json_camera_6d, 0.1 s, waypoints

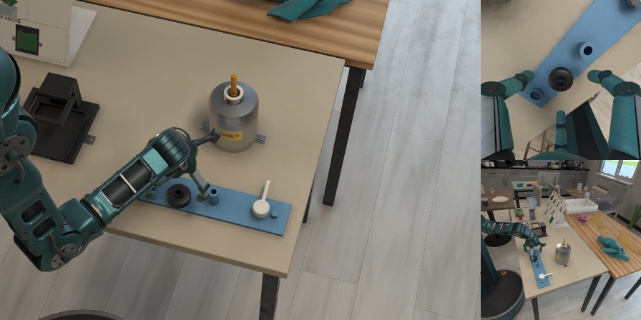R -133 50 1688, -1 54 84, -4 84 -54, 97, tips 0 -57 152, 49 29 153, -49 28 152. Base. Camera 2275, 1 -54 -84
{"arm": {"position": [-0.133, 0.050, 1.688], "rotation": [0.999, 0.041, -0.014, -0.042, 0.839, -0.543], "gripper": 0.097, "thumb": [0.000, -0.057, 0.152], "index": [0.049, 0.029, 0.153], "middle": [-0.049, 0.028, 0.152]}, "base": [0.000, 0.000, 0.000]}

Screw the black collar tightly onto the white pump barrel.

{"arm": {"position": [-0.134, 0.059, 1.703], "rotation": [0.999, 0.033, -0.014, -0.035, 0.839, -0.543], "gripper": 0.076, "thumb": [0.000, -0.045, 0.152], "index": [0.039, 0.022, 0.153], "middle": [-0.038, 0.022, 0.152]}, "base": [0.000, 0.000, 0.000]}
